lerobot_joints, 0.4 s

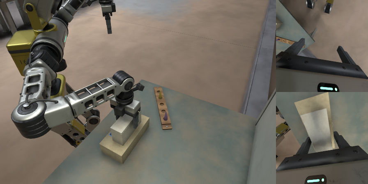R joints 115 88 -116 117 -89 88 -19, 343 -396 130, 0 0 -100, 74 -67 0, 76. L joints 127 32 -90 108 -54 98 -101, 330 89 343, 0 0 -100, 0 100 0, 110. Torso joints 407. Base. Camera 306 -907 728, 13 75 -65, 98 -19 -2
{"right_j1.pos": 114.7, "right_j2.pos": 87.6, "right_j3.pos": -115.7, "right_j4.pos": 116.8, "right_j5.pos": -89.4, "right_j6.pos": 88.4, "right_j7.pos": -19.2, "right_grip.pos": 69, "left_j1.pos": 127.2, "left_j2.pos": 32.1, "left_j3.pos": -90.2, "left_j4.pos": 108.4, "left_j5.pos": -53.7, "left_j6.pos": 98.1, "left_j7.pos": -101.2, "left_grip.pos": 100, "t1.pos": 406.9, "forward.pos": 0.0, "left.pos": 0.0, "turn_left.pos": 0.0}

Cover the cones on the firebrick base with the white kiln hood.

{"right_j1.pos": 116.0, "right_j2.pos": 87.5, "right_j3.pos": -113.8, "right_j4.pos": 116.8, "right_j5.pos": -87.9, "right_j6.pos": 91.4, "right_j7.pos": -19.1, "right_grip.pos": 69, "left_j1.pos": 127.2, "left_j2.pos": 32.1, "left_j3.pos": -90.2, "left_j4.pos": 108.4, "left_j5.pos": -53.7, "left_j6.pos": 98.1, "left_j7.pos": -101.2, "left_grip.pos": 100, "t1.pos": 406.9, "forward.pos": -0.3, "left.pos": 0.0, "turn_left.pos": 0.0}
